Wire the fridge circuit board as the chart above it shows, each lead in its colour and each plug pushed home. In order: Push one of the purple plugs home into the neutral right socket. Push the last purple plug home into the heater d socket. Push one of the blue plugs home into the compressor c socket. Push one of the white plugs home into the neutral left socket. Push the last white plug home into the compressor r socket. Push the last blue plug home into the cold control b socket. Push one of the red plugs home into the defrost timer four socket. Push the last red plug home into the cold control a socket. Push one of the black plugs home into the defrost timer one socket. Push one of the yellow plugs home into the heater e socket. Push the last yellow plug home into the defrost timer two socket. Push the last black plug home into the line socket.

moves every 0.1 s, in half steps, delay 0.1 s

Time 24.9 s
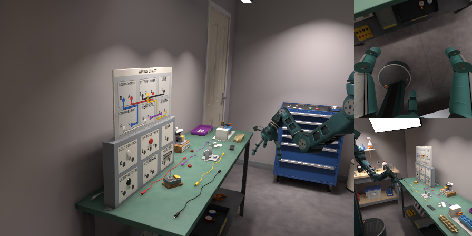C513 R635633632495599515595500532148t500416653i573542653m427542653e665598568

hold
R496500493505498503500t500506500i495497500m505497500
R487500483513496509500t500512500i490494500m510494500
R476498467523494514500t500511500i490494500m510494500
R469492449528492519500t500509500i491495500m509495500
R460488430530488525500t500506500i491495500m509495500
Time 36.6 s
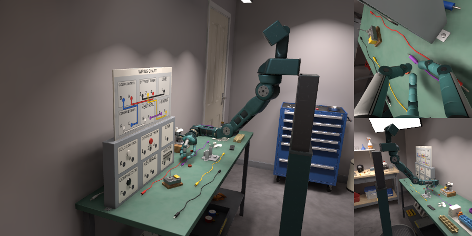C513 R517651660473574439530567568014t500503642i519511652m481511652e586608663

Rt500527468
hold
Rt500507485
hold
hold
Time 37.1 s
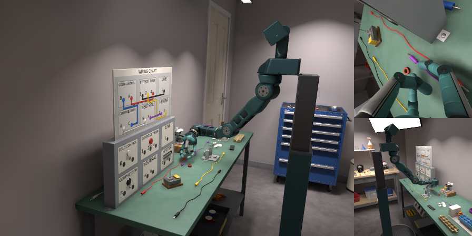C513 R517652660473574439530567568032t500530608i519511652m481511652e586608663

R494506487
R489512474
R487516468500498500500
R488518470
R490522478
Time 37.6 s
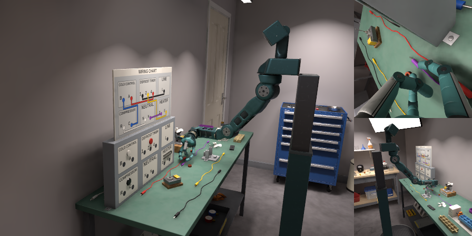C513 R515655654473574438530567568032t500530606i519511652m481511652e585609660

R494524487
R498514494
R499504498
hold
R500500500
hold
R500504500
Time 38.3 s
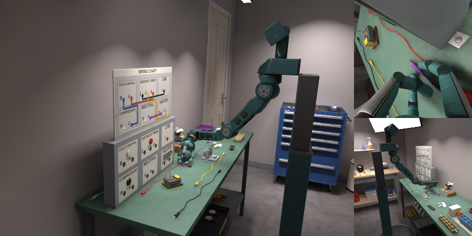C513 R514658652473574438530567568032t500530606i519511652m481511652e584609660

R500508500
R500510500
R500510500
R500512500
R500514500
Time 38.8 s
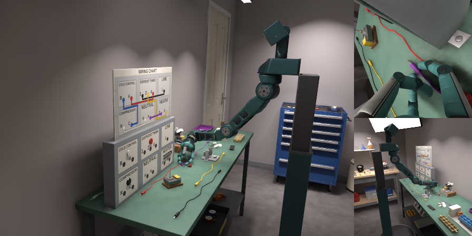C513 R514659652473574438529567568031t500529607i518510652m482510652e584608660

R500500500i502501502m497502502
Ri504503503m494503503
Ri506503504m493504504
Ri506504503m493504503
R499502498i507504503m492504503
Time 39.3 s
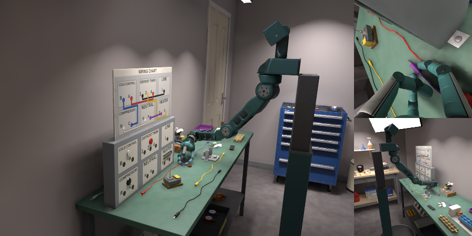C513 R514659652473574438529567568032t500529607i518511653m481511653e584608660

hold
R499504498
R499506498
hold
hold
hold
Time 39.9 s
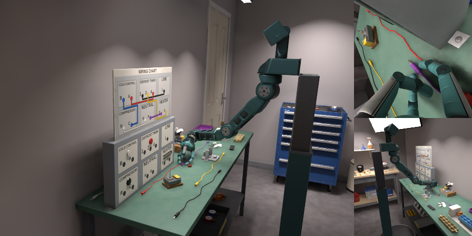C513 R514659652473574438529567568034t500530606i520511654m480512654e584608660

Ri496498499m505497499
Ri481489492m518490494
hold
hold
R500500500i491495496
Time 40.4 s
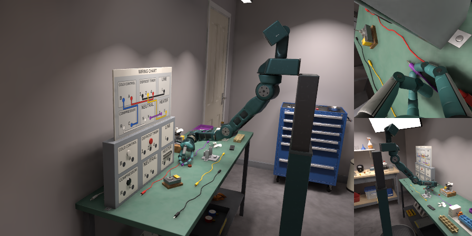C513 R514660652473574438530567568020t500530606i510506651m488507652e584608660

Ri493497497m511494495
Ri493497498m511494495
Ri493497498
Rt500500499i493497497
Ri493497496m511494494
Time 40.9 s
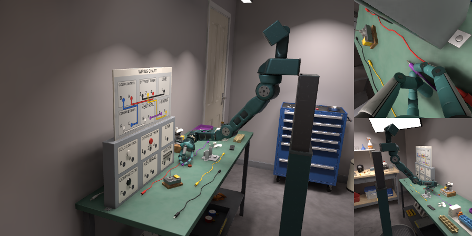C513 R514659652473574438530567568020t500530606i509505652m488507653e584608660

hold
hold
R500500500
R500496500
R500492500
R500486500
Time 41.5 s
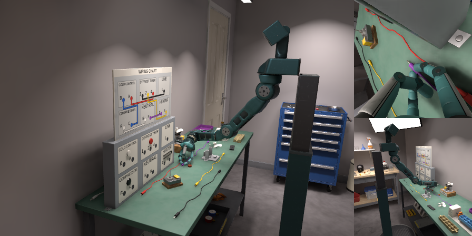C513 R514659652473574439530567568019t500530606i509505651m488507653e584609660

R499474498
R499460498
R502448499
R500440500
R500448500
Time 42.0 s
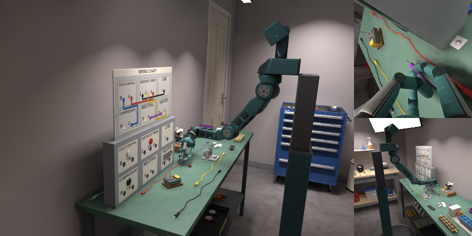C513 R514649652473574439530567568019t500529606i509505651m489507653e586611658

R500462500
R500480500
R500494500
hold
hold
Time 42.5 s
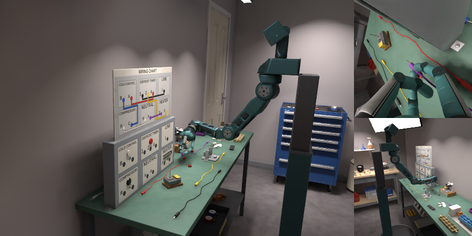C513 R514642652473574439530567568019t500530606i510505651m489506652e586611658

Rt500500501i496497500m502499500
Ri492495499m510494497
Rt500500499i488493499m515492496
Rt500500499i486492496
Ri483490492m518490491
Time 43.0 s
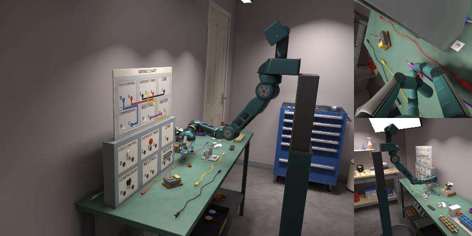C513 R514642652473574438530567568017t500529606i509505655m491505654e587611658

Rt500500501i483490488m520488486
Ri485491489m518490487
hold
hold
hold
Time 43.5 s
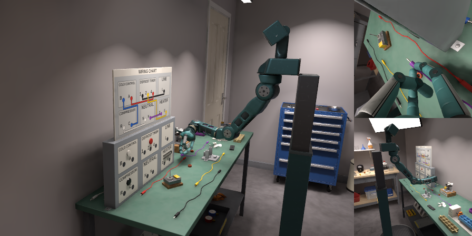C513 R514642652473574439530567568017t500530606i511506656m493504653e586611658

R511494495
R526486489501500502500
R542476480
R553470475501500502500m496502501
R555470475
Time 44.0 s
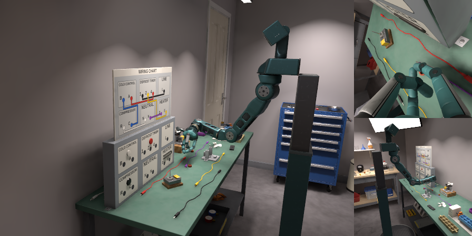C513 R521638649472574439529567568011t500530606i508505654m498501650e594616653

R535482484
R511494495
hold
R500500500500500500500
R517490493
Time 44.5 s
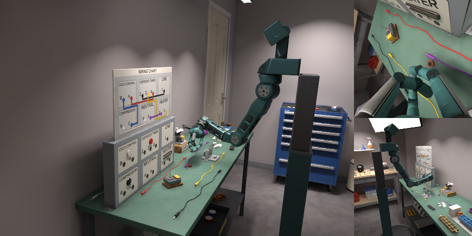C513 R527635646472574439529567569014t500530606i497498648m489507654e597618651

R541478483
R566464470
R587452462t500500499
R596448458501500502500
R596448456503500503500t500500501
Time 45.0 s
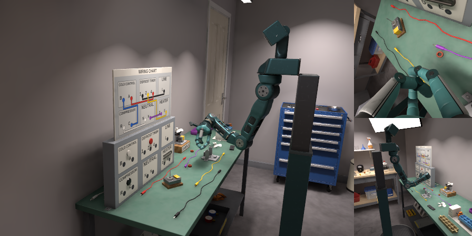C513 R542626639471575440529567569015t500530606i496498647m488507654e609624644

R567468464520498511500t500500501
R520494476538496525500
R476518494550492532500
R447530510554490533500
R434532518555486535500
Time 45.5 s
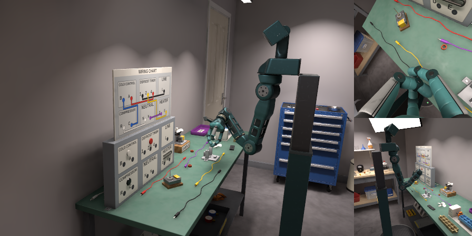C513 R551623634459582459517551584015t500530606i496498647m488507654e615626637

R436530517556482533500
R442524514556480531500
R445516511556476531500t500500499
R450510505555472529500
R455508502555470527500
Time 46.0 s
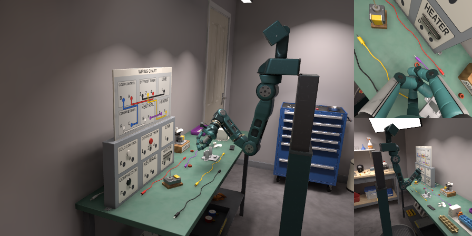C513 R532630639437577495489497599016t500530606i496498647m488507654e612626634

R458506497554468523500t500500501
R463502491553466521500
R465500486553462519500
R471500483554460517500
R473498478552460515500
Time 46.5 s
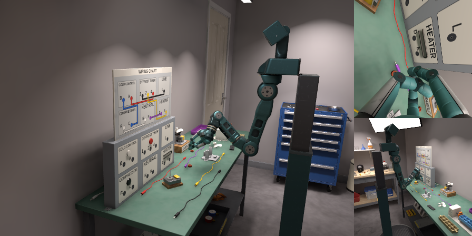C513 R521631637422562507465447577016t500530607i496497647m488507654e611626631

R478498473551458513500
R482500472551458511500
R485500469550458507500t500500499
R491502465551456505500
R493504465551454503500
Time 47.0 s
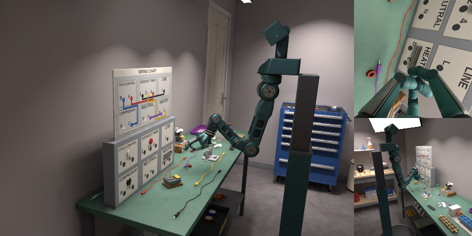C513 R516630629414551501451417527016t500530606i496497647m488507654e610626628

R499506465550454501500
R501506465549454499500
R507508465549454497500t500500501
R510510466550456495500
R515512469550456493500
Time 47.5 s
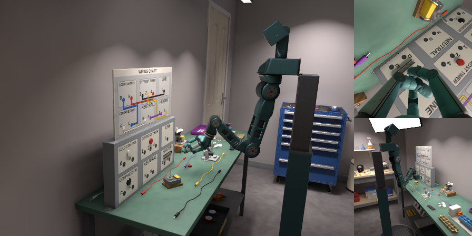C513 R516632619417554488452419465016t500530606i496497647m488507654e609626625

R517512471549456491500
R520512476550458487500
R523510479552458484500t500500499
R528510482552458484500
R531508485551460482500
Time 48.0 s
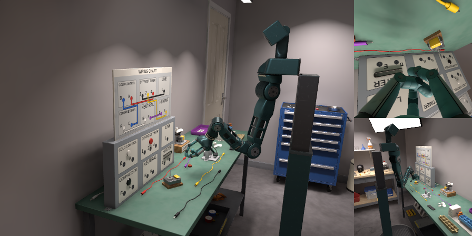C513 R521636613428568485467448421016t500530607i496497647m488507654e609626622

R535506491553462480500
R536502497552464478500
R540498502552466476500t500500501
R543494505553470473500
R546488508555472473500
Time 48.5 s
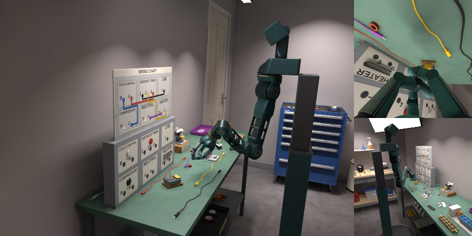C513 R533637612448585503497502400016t500530606i496497647m488507654e610625618

R548484510554474471500
R549478514556478469500
R546474519555484467500t500500499
R515486527549500466500
R474506536540520471500
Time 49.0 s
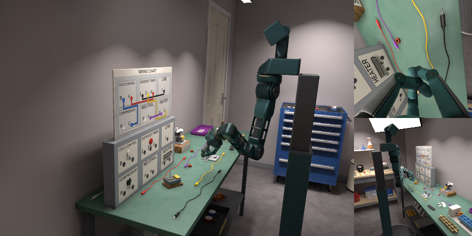C513 R546632617470587539523547415016t500530606i496497647m488507654e609625613

R436526540526530481500
R414542542512534491500t500500501
R408548543501534498500
R412548544498532501500
R427546538499528502500
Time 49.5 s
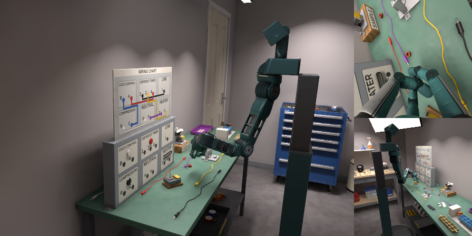C513 R528640628496581558507558419016t500530607i495497647m488507654e587616609

R442544530499524502500
R463544518499516502500
R484542509498508501500t500500499
R497530503498504501500
R498512501
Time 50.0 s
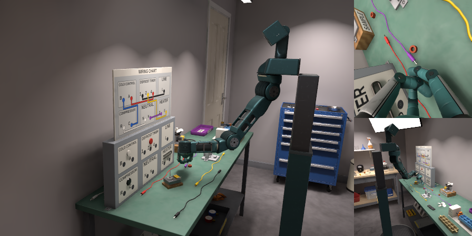C513 R517652634506582558494558419016t500530606i495497646m488507654e575608608

hold
Rt500500501
hold
hold
Ri515509506m495503499
Ri513508504
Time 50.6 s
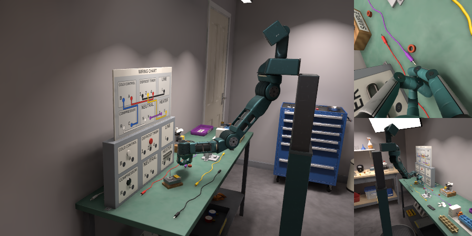C513 R517653634505582557493557418015t500530607i497498647m488507654e574608608

Ri514508504m495503499
Rt500500499i513508503
hold
hold
hold
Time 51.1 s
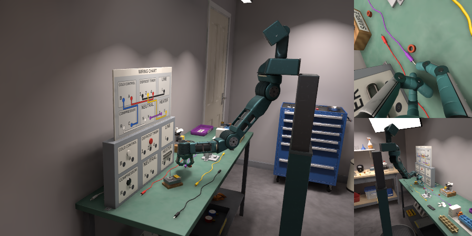C513 R517653634505582557493557418029t500530606i516509653m483510653e575608608

hold
Rt500500501
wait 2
R501504512
R500508525500498500500
R500510531
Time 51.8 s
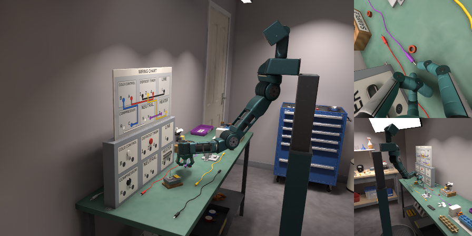C513 R517653636505582557494557418030t500530607i517510653m483510653e575608610

R500510531
R501516527501500502500
R501522518
R501524510500498500500
R501524504
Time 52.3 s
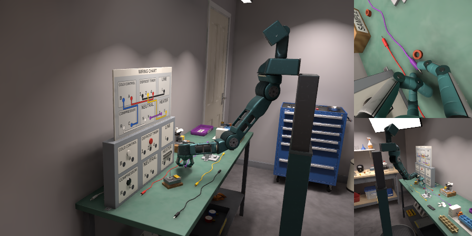C513 R517658642504582557493557418029t500530607i517510653m483510653e576610612

R502516501
hold
Ri503502501m498501501
Ri504502501
Ri492495500m508496501
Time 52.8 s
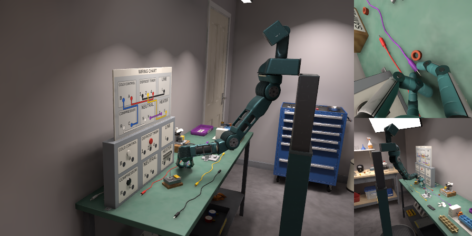C513 R517660643504582557494557418028t500530607i516509652m484509652e576610613

Ri483490493m517490494
Rm515491494
Ri487494494m510495495
Ri488494494m510496495
Ri488494494m510496496
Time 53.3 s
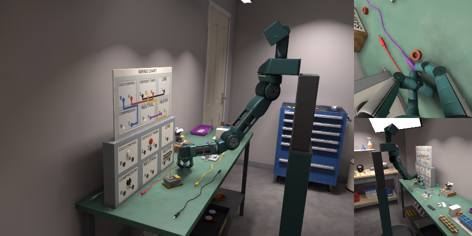C513 R517660642504582557494557418021t500530607i512507652m488507653e576610613

Ri488494494m510496496
Rt500500499m510497496
Rm509497496
Rm509497496
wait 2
R497502480500492500500
R492500461499484498500
R488500447499486498500
R487500443500492500500
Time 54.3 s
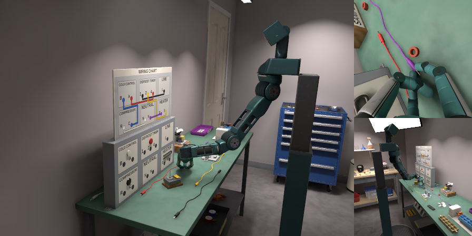C513 R516660637500582557500557418021t500530606i511507652m488507653e577610609

R486500448496500499500
R486500456490508501500
R487500466488514501500
R491498475489514499500
R494498487494508500500
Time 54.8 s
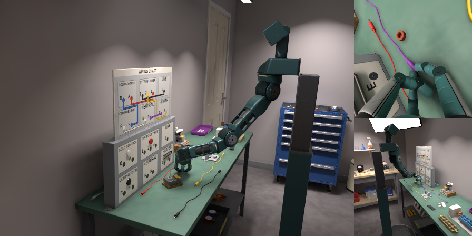C513 R513660625503585552495552415021t500530606i511506652m488507653e568601603

hold
Ri492496496
R501500502498500499500
Ri493496496m510494495
R500500500500500500500
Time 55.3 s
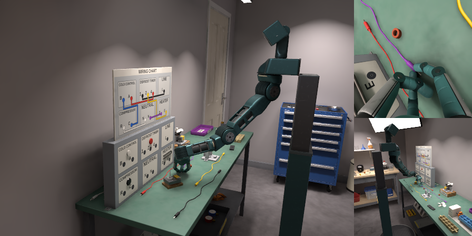C513 R512659624504587550494550414020t500530606i509505652m488507653e568600603

hold
Ri507504500m494504500
Ri511506499m489506500
Ri511506498m488507499
Ri512507499m488507500
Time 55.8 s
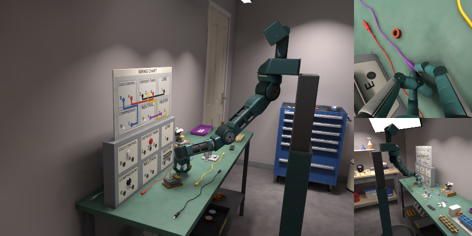C513 R512659624504586550494550414025t500530606i513507651m484509653e568600603

Ri504502501m491505502
Ri500500502m496502504
Ri497498501m505497503
Rm511494501
Rm511494501
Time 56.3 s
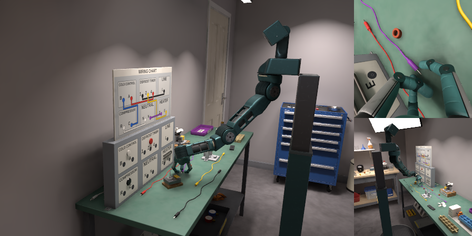C513 R512659624503587550493550414034t500530606i520512651m480512654e568600603

Rm512493499
Rm506496499
Rm499501499
Ri499500501m493504500
Rm491505500
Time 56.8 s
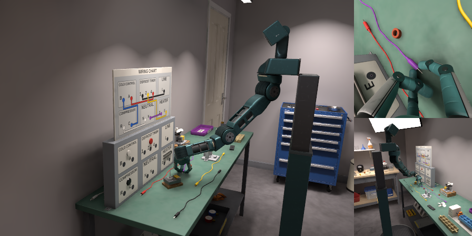C513 R512659624504586550494550414025t500530606i519511651m490505653e568600603

R500488500m493504500
R500474500i500500501m494504499
R500466500m497502499
R501466502
R501478502
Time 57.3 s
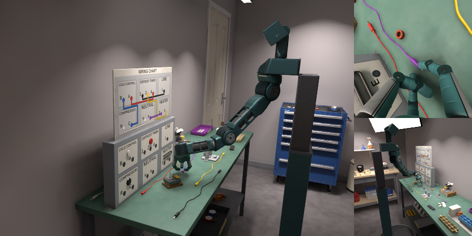C513 R512654624504587550494550414032t500530606i519511653m481511652e570602604

hold
R500498500
hold
hold
R500494500e500494500
R500480500e500478500
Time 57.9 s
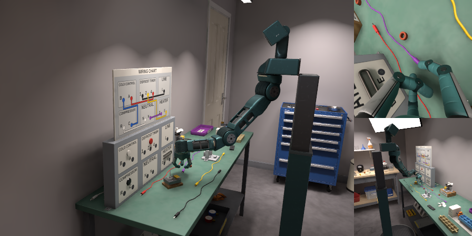C513 R512652624504586550494550414032t500530606i519511653m481511652e570602604

R500464500e500464500
R500452500e500458500
R502446499e502460501
R502452499e500460500
R500460500e500458500
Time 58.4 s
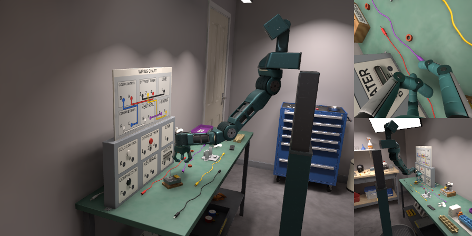C513 R512642624504587550494550414032t500529606i519511653m481511652e570594604

R498468501e498456501
R500482500e498466501
Re500486500
hold
hold
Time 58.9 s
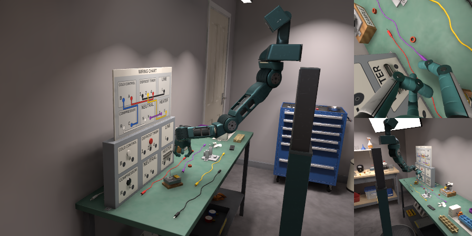C513 R512635624504586550494550414032t500530606i519511653m481511652e570585604

hold
R507492496500496500500
R518484491500490500500
R531474485499482502500
R539474483493480506500
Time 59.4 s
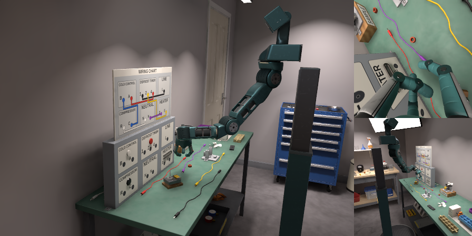C513 R515633623501587550498550413032t500530606i519511653m481511652e576591605

R526496487480490518500
R505526495465504530500
R485544500456518537500
R474550503453528535500
R470546504453534533500
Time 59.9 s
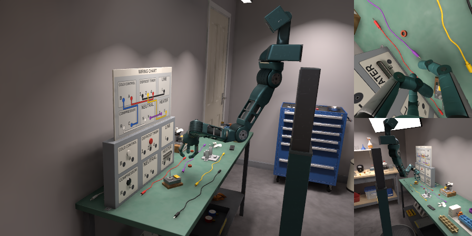C513 R516637620479594526487523404032t500530606i519511653m481511652e587599612

R472540505454538531500
R474534505456542528500
R479528506458544528500
R482522509459548525500
R483518513458548522500
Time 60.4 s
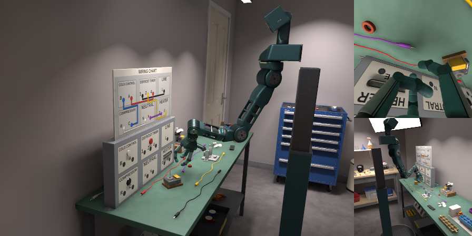C513 R509647620457590499452477416032t500529606i519511653m481511652e589602620

R485514514460550519500
R488512516461552517500
R491510519460552515500
R495508520462552512500
R499506521461554508500
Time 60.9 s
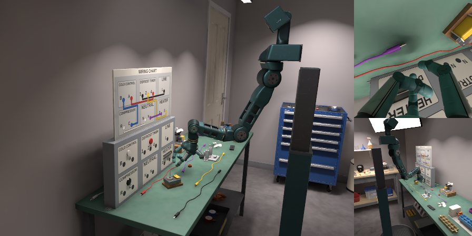C513 R505650624441580492428443461032t500530606i519511653m481511652e592603625

R500504523462554506500
R502504522462554504500
R506506521461554502500
R510506522460556498500
R512504522462554496500
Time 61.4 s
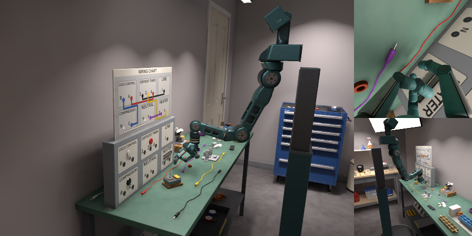C513 R505651630434575496425436516032t500530606i519511653m481511652e595604629

R513502519461552494500
R517502516459552492500
R521502515458552490500
R522500513460550488500
R521498509457550487500
